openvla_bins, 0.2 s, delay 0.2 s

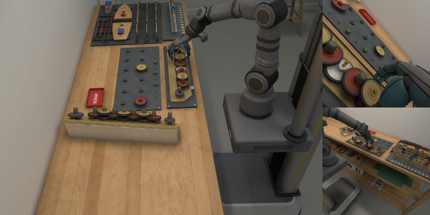R 84 -230 1432, 4 73 68, -100 4 1, 60, tips 13 3 104, 20 76 105, 6 75 105. Base. Camera 1673, -4 -73 -68

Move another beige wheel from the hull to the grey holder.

128 128 128 128 128 128 150 128 129 128 128 127 128 128 126 128 128 128 128
